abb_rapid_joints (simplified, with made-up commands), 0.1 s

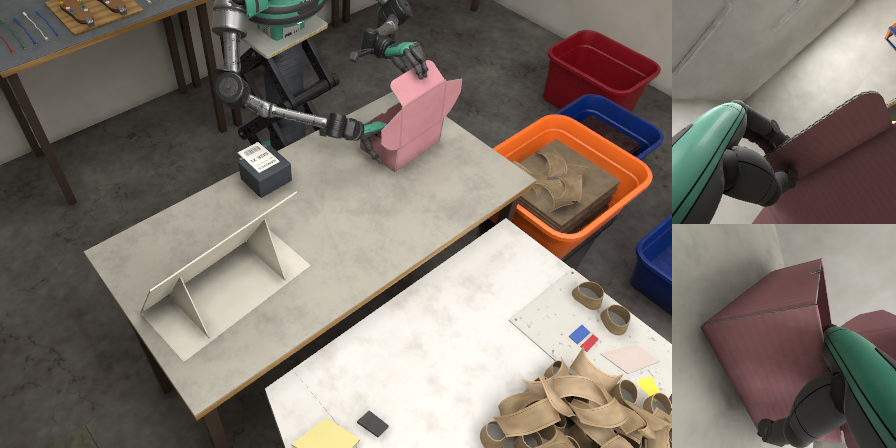R joints 42 37 -48 81 98 -47 -103, 565 -89 41, 55 26 -80, -21 96 17, 65, tips 15 7 124, 21 87 125, 4 86 126, -12 87 122, -27 89 109. L joints 43 26 -59 113 -42 -66 74, 576 23 271, 87 -2 -50, -50 1 -87, 5, tips 14 -37 123, 23 -57 125, 5 -57 126, -10 -43 56, -22 -42 51. Torso joints 286. Base. Camera 1463 -1200 1341, -46 46 -76, 70 71 1
T_ROB_R: MoveAbsJ [42.1,37.3,-48.3,81.1,97.8,-46.6,-103.0], v10, fine, tool0;
T_ROB_R: g_MoveTo 64.5;
T_ROB_R: Set_thumb [14.9,7.0,124.3];
T_ROB_R: Set_index [21.2,86.6,125.4];
T_ROB_R: Set_middle [3.8,86.5,125.7];
T_ROB_R: Set_ring [-12.4,87.3,121.5];
T_ROB_R: Set_little [-27.1,89.2,109.2];
T_ROB_L: MoveAbsJ [42.7,26.4,-59.2,113.5,-42.2,-65.5,74.4], v10, fine, tool0;
T_ROB_L: g_MoveTo 5.2;
T_ROB_L: Set_thumb [14.2,-37.0,123.1];
T_ROB_L: Set_index [22.6,-57.3,125.3];
T_ROB_L: Set_middle [5.0,-57.2,126.5];
T_ROB_L: Set_ring [-10.4,-43.0,55.7];
T_ROB_L: Set_little [-22.2,-41.6,50.7];
Set_torso [285.9];
Set_base [0.0,0.0,0.0];

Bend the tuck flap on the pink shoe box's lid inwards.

T_ROB_R: MoveAbsJ [42.0,37.1,-48.6,80.5,97.5,-46.5,-103.4], v40, fine, tool0;
T_ROB_R: g_MoveTo 63.9;
T_ROB_R: Set_thumb [15.1,6.8,124.3];
T_ROB_R: Set_index [22.7,84.7,125.6];
T_ROB_R: Set_ring [-12.4,87.2,121.5];
T_ROB_R: Set_little [-27.2,89.2,109.4];
T_ROB_L: MoveAbsJ [42.7,26.3,-59.2,113.3,-42.1,-65.4,74.5], v10, fine, tool0;
T_ROB_L: g_MoveTo 28.5;
T_ROB_L: Set_thumb [15.2,-24.0,124.1];
T_ROB_L: Set_index [23.6,-69.3,125.3];
T_ROB_L: Set_middle [6.0,-70.2,125.5];
T_ROB_L: Set_ring [-10.5,-41.3,59.5];
T_ROB_L: Set_little [-21.2,-38.6,54.7];
Set_base [0.0,0.1,0.0];
